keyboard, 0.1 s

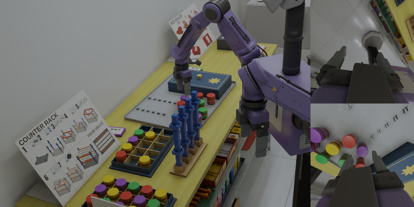R 46 941 1769, 0 100 1, -49 -1 87, 59. L 211 688 935, 0 100 0, -21 0 98, 94. Base. Camera 1035, -5 49 87, 99 11 0

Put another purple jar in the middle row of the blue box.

R> f8
